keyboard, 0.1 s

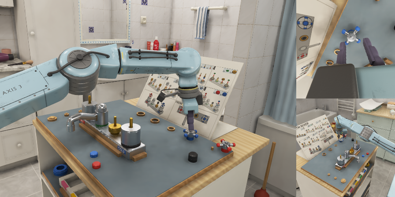R 152 301 716, 14 99 -1, -8 0 -100, 40. Base. Camera 1179, 1 30 95, 100 -4 0

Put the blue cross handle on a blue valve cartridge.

> f2
